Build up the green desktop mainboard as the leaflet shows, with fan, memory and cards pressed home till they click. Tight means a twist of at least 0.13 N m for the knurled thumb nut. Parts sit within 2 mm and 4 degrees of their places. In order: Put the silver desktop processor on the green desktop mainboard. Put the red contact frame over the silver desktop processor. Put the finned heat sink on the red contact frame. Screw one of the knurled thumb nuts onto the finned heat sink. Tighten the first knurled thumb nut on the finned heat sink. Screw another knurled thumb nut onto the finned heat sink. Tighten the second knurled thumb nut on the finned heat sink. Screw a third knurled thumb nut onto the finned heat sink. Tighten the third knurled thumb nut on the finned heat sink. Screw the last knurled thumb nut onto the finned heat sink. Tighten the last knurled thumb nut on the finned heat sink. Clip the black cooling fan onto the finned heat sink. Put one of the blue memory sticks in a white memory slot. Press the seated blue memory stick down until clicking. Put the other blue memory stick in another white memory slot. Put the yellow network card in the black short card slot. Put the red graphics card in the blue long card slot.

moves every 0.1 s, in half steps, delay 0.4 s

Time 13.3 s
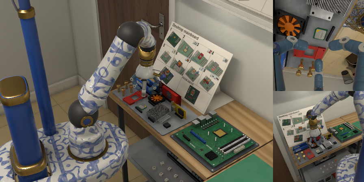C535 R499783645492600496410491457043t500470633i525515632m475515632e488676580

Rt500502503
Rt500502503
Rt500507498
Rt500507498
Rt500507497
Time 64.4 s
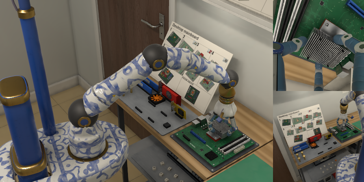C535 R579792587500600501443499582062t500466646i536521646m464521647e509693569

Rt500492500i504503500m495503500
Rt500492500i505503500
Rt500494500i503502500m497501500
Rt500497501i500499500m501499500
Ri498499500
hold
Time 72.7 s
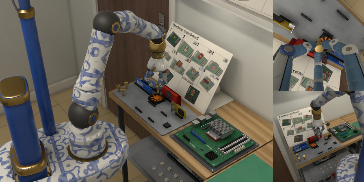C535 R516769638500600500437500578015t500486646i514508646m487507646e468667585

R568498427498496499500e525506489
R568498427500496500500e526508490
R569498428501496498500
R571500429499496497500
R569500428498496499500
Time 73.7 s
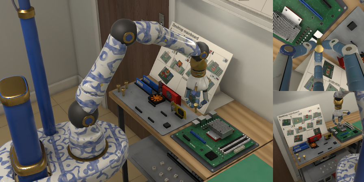C535 R554769598500600500430500572015t500486646i514508646m487507646e484672575

R503546497
R500538500
R497528501
R498516499
hold
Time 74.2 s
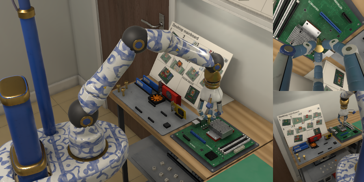C535 R565775587500600500429500570015t500486646i514508646m487507646e493677573

hold
hold
R499500502
R501506503
R504508502502500501500
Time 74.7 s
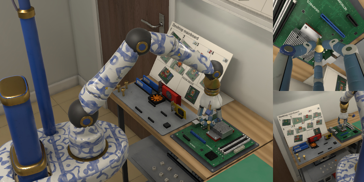C535 R565782587500600499429501571015t500486646i514508646m487507646e495679573

R502506501
R500504500
R500504500
R500506500
R501506498
R500504500
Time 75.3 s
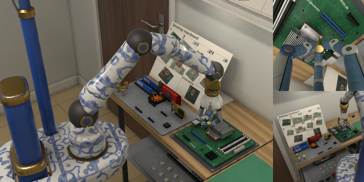C535 R565783588500600500429500571015t500486646i514508646m487507646e496680573

R500504500
R500504500i490494495m512496494
hold
R500502500
hold
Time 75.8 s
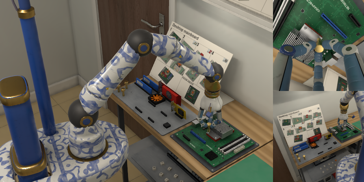C535 R565785588500600500429500571015t500486646i514508646m487507646e496680573

hold
R498498499500512500500
R498498499500528500500i488494494m512494493
R498498499500560500500m512493493
R498498499500590500500e492502527
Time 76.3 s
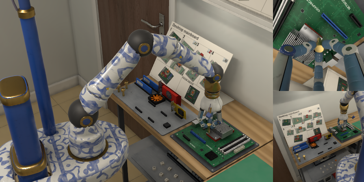C535 R565785588500600500429500571015t500486646i515508646m487508646e497681573

R498498499500602500500
R498498499500604500500
R498498499500606500500
R498498499500606500500
R498498499500606500500
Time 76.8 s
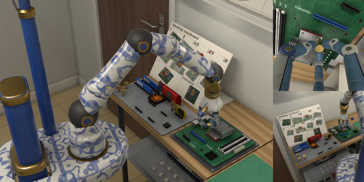C535 R565785588500600500465500594015t500486646i515508646m487508646e496681577

R498498499500604500500e492510533
R500498500500604500500
R500498500500604500500i487495494m511491493
R500498500500606500500
R500498500500606500500
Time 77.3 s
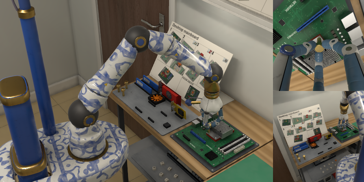C535 R565786587500600500560500580015t500486646i515508646m487508646e494682584

R500498500500604500500
R500498500500604500500e493516534
R502498501500606500500
R502498501500606500500
R503496499500604500500
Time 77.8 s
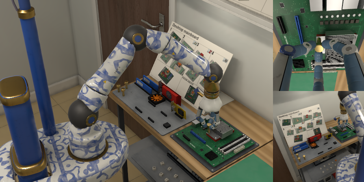C535 R564786588500600500600500493015t500486646i515508646m487508646e492685592

R503498499498604499500
R502498501498604499500t500510495i488497494
R503496499500606500500e495524531
R503496499500606500500
R503496499500606500500
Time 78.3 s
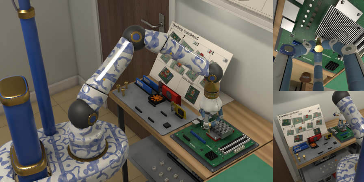C535 R565786588500600501548501413015t500485647i514508646m486507646e491690600

R502496496501604498500i490494495m514494493
R502496496500604500500e497526525
R502496496500606500500
R502496496500606500500
R502496496500604500500
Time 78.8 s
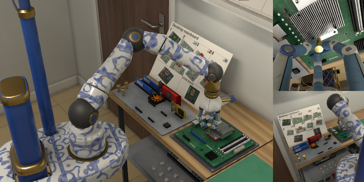C535 R565786588500600500453500412015t500486646i513509646m485507646e490696607

R502496496500598500500
R501496498500562500500e501518512
Rt500507497i488494494m513490492
hold
R501496498500500500500
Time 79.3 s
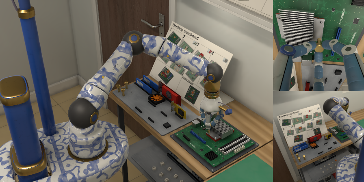C535 R565786588501600500400501491015t500487646i514509646m486509647e490702613

hold
hold
R499496497499494502500t500505497i490496495m510492494
R498496499499484502500t500502499i497499498m504497498
R498498499499450502500t500499500i501500500m500501500
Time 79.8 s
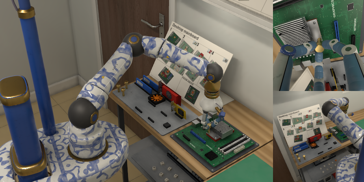C535 R565786588501600500402501519015t500487646i514509646m486509647e490705615

R498498499499414502500t500499500i501500500m499501500
R498498499502396501500t500499500i502501500m499502500e502476481
R498498499502394501500t500498499i503502500m499502499
R498500499500394500500t500497499
R498500499500394500500i501500500
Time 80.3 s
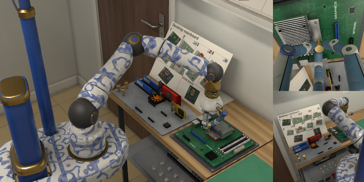C535 R565786588500600500400500502017t500485646i515509646m485509647e490704614

R498500499500394500500t500499500
R498500499502396501500t500499501e501480478
R498498499502396501500
R500498500500394500500
R500500500500394500500
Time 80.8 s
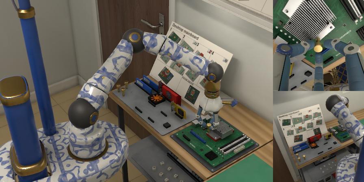C535 R565785588499600500444499417023t500482646i517511646m483511647e491696608

R501500498502394501500
R501498498502394501500t500499500m500499500e505484474
R500498500502394501500
R499500502500396500500
R500500500500396500500
